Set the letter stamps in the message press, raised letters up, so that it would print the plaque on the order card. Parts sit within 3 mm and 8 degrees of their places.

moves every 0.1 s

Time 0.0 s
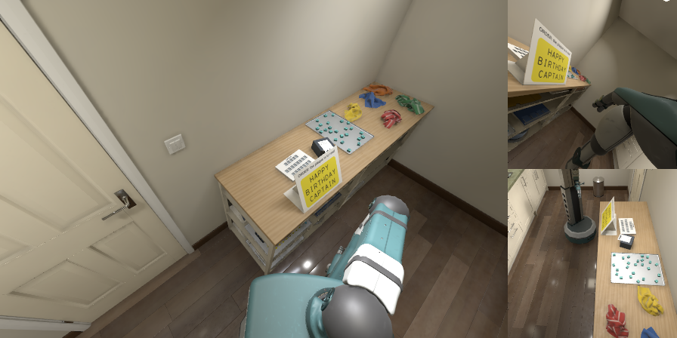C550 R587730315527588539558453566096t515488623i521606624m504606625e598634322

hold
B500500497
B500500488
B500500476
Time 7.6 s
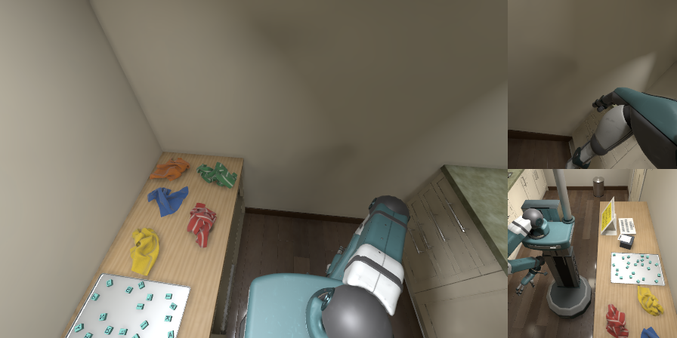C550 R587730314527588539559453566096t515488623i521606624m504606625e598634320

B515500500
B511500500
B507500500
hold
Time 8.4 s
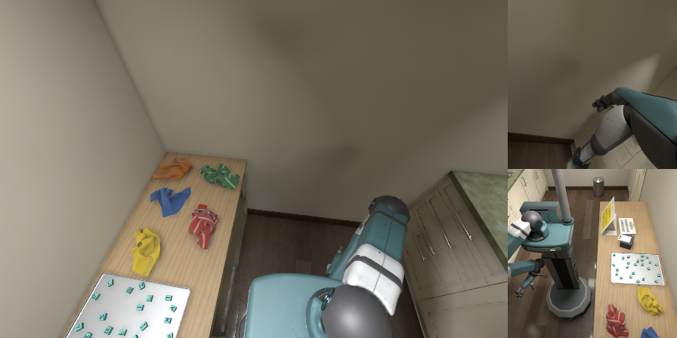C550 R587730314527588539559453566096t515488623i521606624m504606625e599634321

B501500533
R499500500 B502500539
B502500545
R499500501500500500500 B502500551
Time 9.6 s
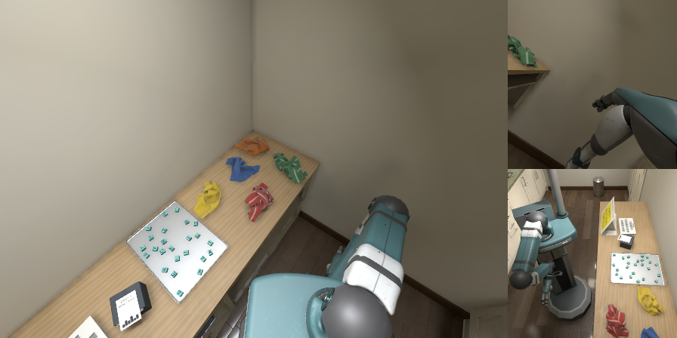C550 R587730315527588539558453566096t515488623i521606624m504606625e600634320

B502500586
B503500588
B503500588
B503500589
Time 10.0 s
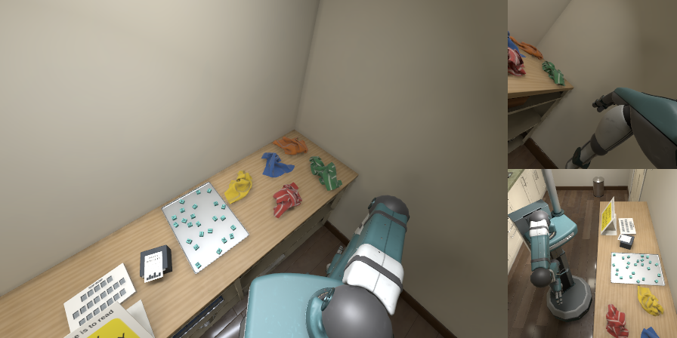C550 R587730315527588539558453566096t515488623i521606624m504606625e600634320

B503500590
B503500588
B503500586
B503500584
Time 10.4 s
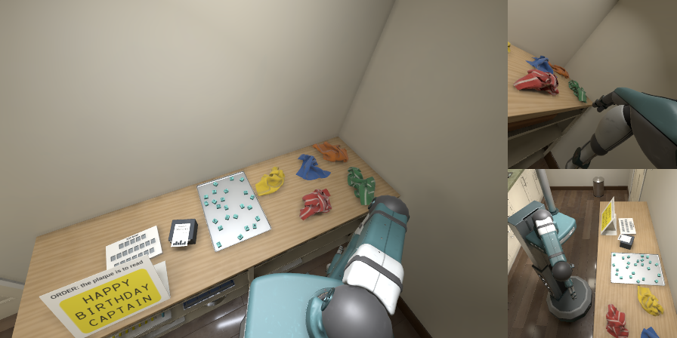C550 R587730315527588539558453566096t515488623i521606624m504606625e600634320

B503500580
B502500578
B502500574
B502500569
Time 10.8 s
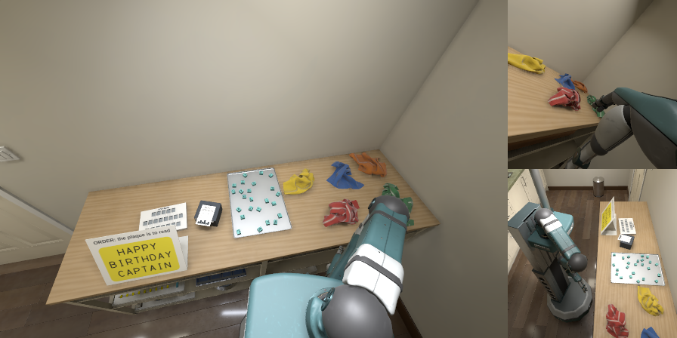C550 R587730315527588539558453566096t515488623i521606624m504606625e600634320

B503500564
B502500558
B502500553
B502500547
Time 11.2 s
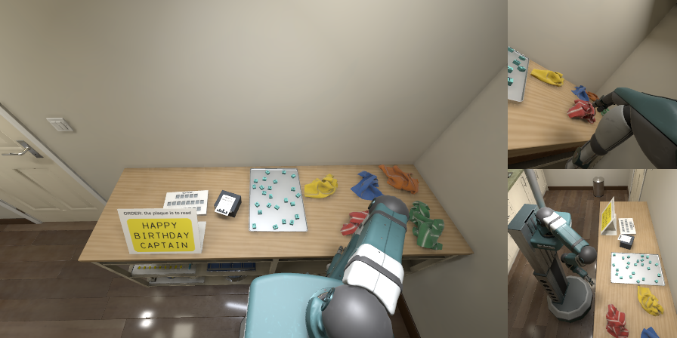C550 R587730315527588539558453566096t515488623i521606624m504606625e599634321

B502500541
B501500534
B501500527
B501500520
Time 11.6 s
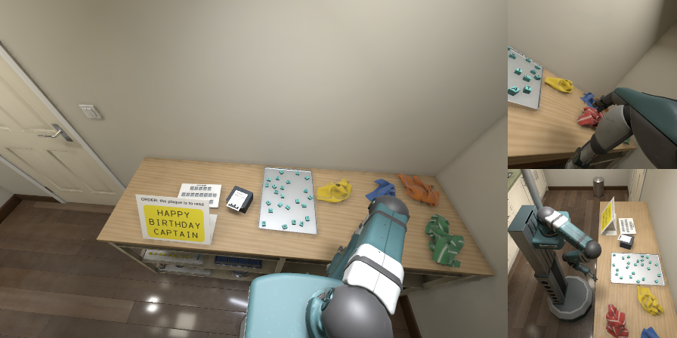C550 R587730315527588539558453566096t515488623i521606624m504606625e598634321

B500500513
R501500500
hold
hold
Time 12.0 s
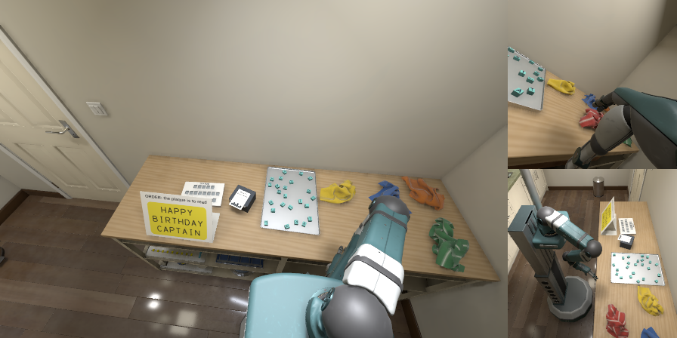C550 R587730315527588539559453566096t515488623i521606624m504606625e598634322

R500500500
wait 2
Rm500499500
Ri498500500m500488501
Ri496500500m500457488
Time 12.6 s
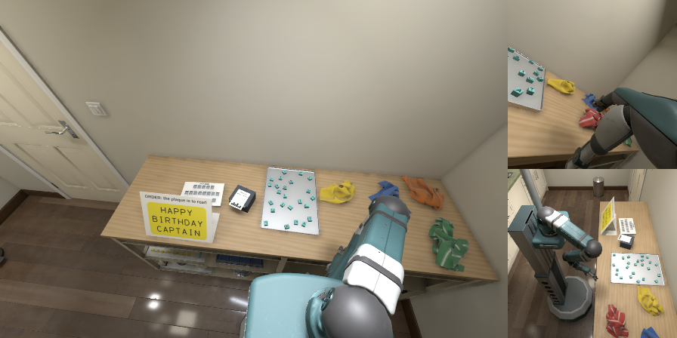C550 R587730315527588539559453566096t515488623i521606624m504604626e598634322

Ri495500500m501442464
Rm502455454
Ri498500500m502479464
Rm501495484
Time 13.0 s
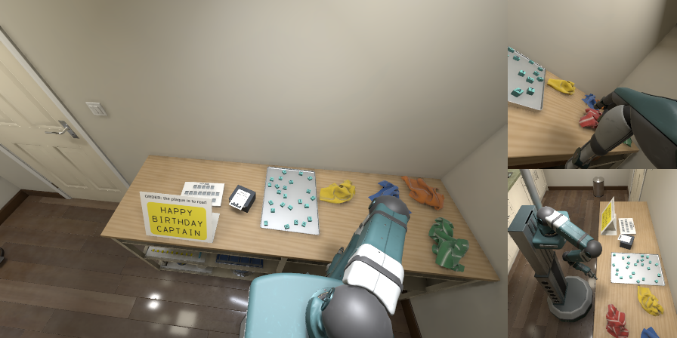C550 R587730315527588539559453566072t515488623i516604624m506546582e598634322

Rm500498493
Rm500499495
R500498502t500510501i499489501
R500495507499498501500t500512501
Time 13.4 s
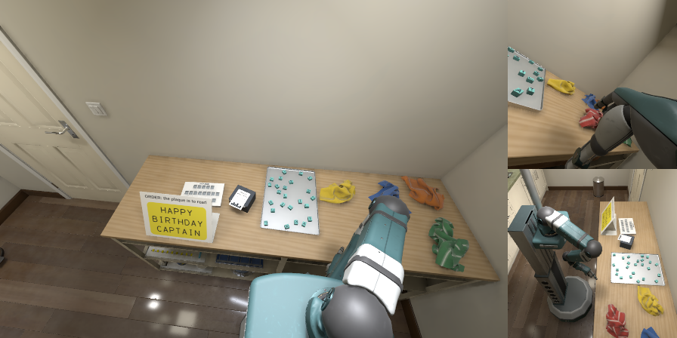C550 R587730315527588539558453566068t515490624i516603625m506544575e598633322

R500487519496495503500t500514501i500487501
R501475536492492505500t500512500i500488500
R501464552489489507500t500513500i500487500
R500456561487488508500t500513500i500488500
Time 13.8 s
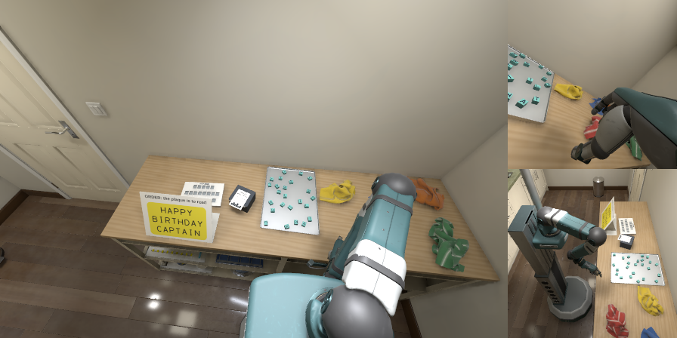C550 R587721328517593532554463576043t515506624i515585625m506543574e592608328

R498453565485488508500t500512500i500494500
R498452566485489507500t500503500i500496500
R498451568484490507500i500497500
R498452567484492507500t500502500i500496500
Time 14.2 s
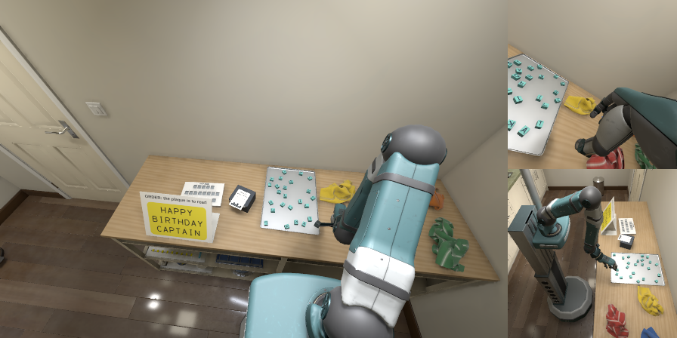C550 R586702355504599514543486589031t515515624i515578625m506543574e575566320

R497452568484492507500
R497453567484493506500t500502500i500498500
R497453568483493506500t500506499i500493499m500500499
R497454567483494505500t500501500i500498500m500501500
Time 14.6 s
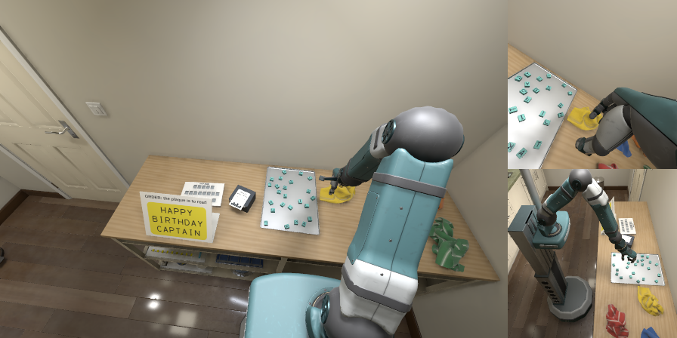C550 R585682382496599491534510593026t515518624i515574625m506543574e565554313

R497455566484495505500i500501500m500500501
R497457564485495505500m500500501
R497460560486496504500
R498467550488497503500
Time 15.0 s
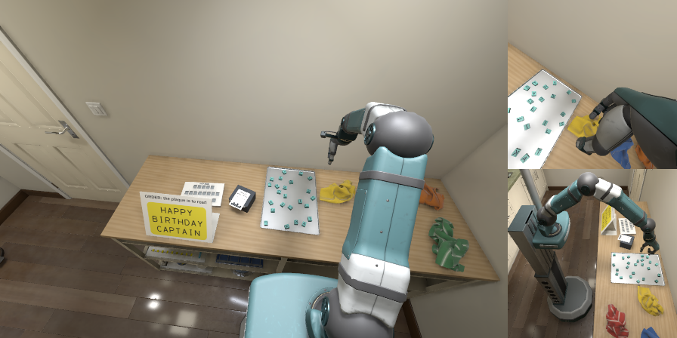C550 R584664407491594468526533591026t515518624i515575625m506543574e564563322

R499472542490497502500
R499477534492497502500
R499483524495499501500
R499490514497500501500
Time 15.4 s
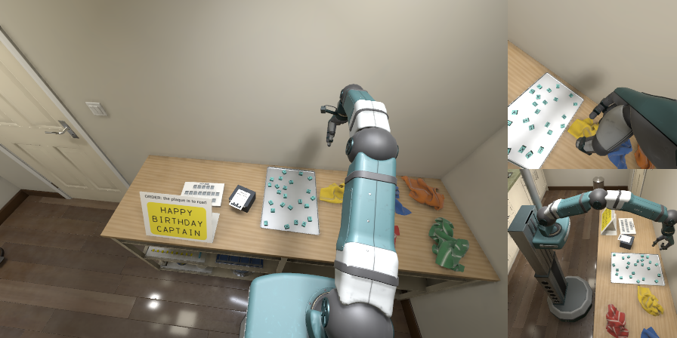C550 R583654421489590457522545587026t515518624i515575625m506543574e565581332

hold
hold
hold
hold
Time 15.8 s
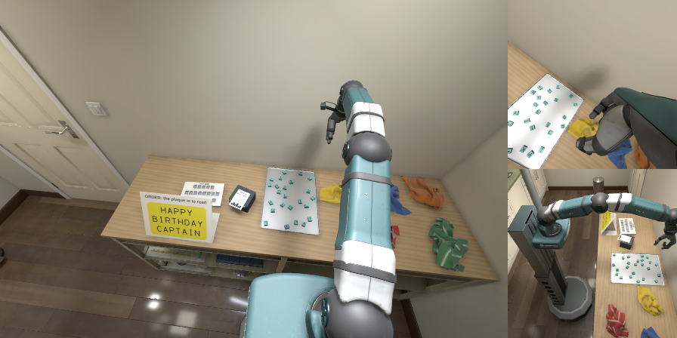C550 R583653423489589456522546586026t515518624i515575625m506543574e565585334

hold
R500503500
R500507500e500507500
R500511500e500513500
R500515500e500517500
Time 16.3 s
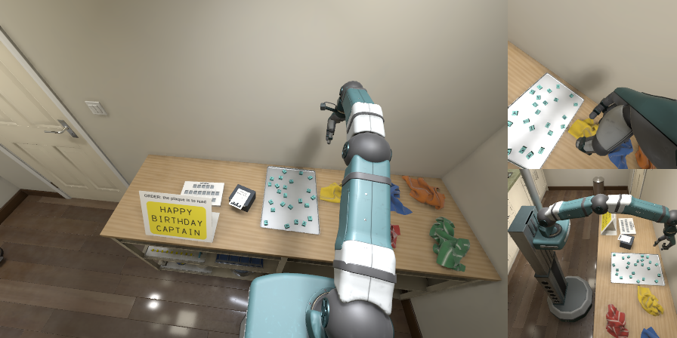C550 R583654423489589456522546586026t515518624i515575625m506543574e565585334

R500518500e500519500
R500522500e500522500
R501525500e500523500
R500528500e500523500
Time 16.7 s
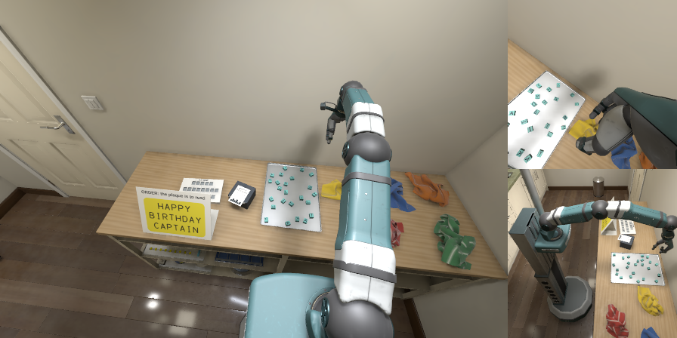C550 R583654423489589456522546586026t515518624i515575625m506543574e565585334

R500526500e500523500
R500523500e500522500
R500520500e500521500
R500520500e500521500
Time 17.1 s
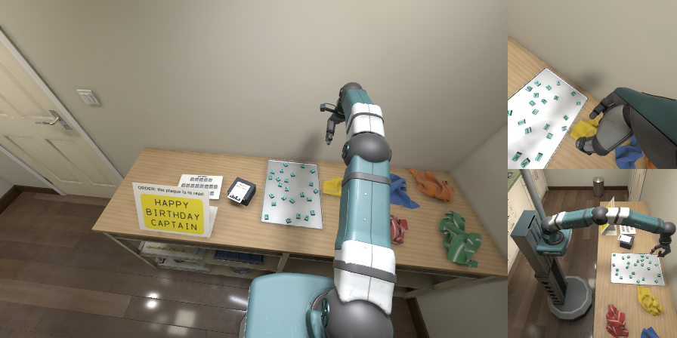C550 R583655423489589456522546586026t515518624i515575625m506543574e565585334

R500521500e500521500
R500521500e500520500
R500520500e500520500
R500520500e500520500
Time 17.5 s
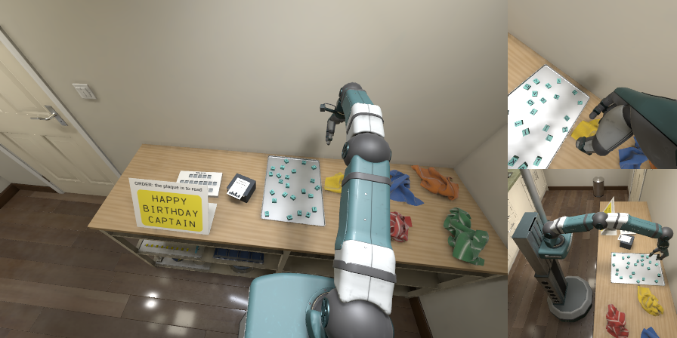C550 R583655423489589456522546586026t515518624i515575625m506543574e565585334

R500520500e500520500
R500520500e500519500
R500518500e500518500
R500517500e500517499
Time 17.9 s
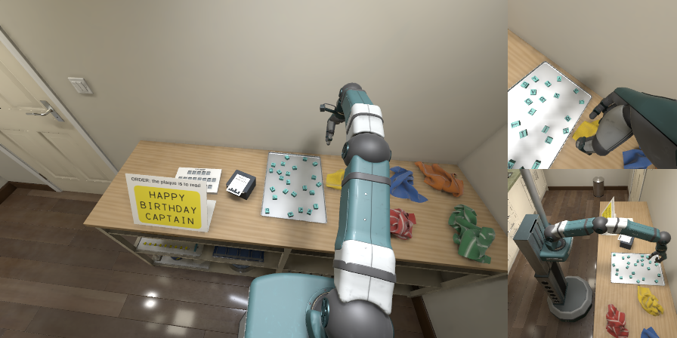C550 R583656423489589456522546586026t515518624i515575625m506543574e565586334

R500518500e500518500
R500517500e500518499
R500518500e500519499
R500519500e500519499
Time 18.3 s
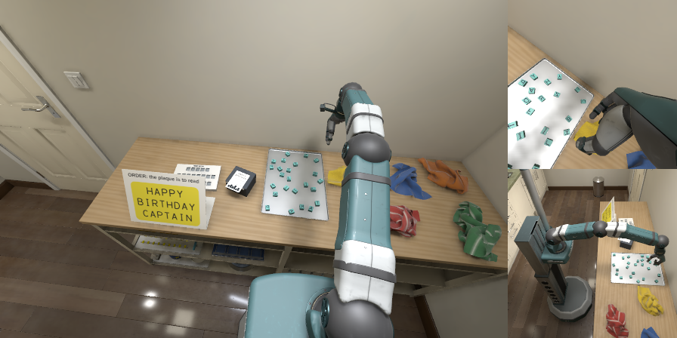C550 R583655423489589456522545586026t515518624i515575625m506543574e565585334

R500520499e500519500
R500519500e500520500
R500519500e500520500
R500520500e500520500
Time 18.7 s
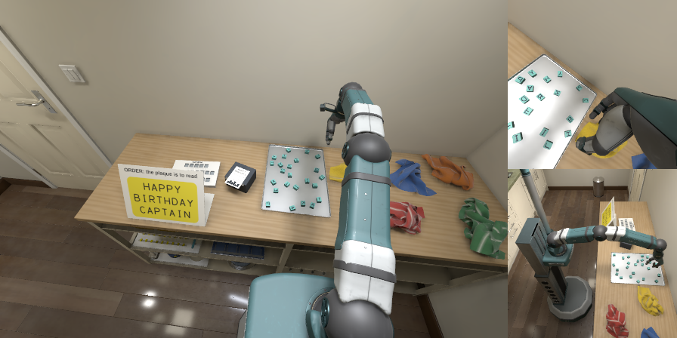C550 R583655423489589456522546586026t515518624i515575625m506543574e565585334

R500521500e500520500
R500520500e500520500
R500519500e500519500
R500519500e500519500
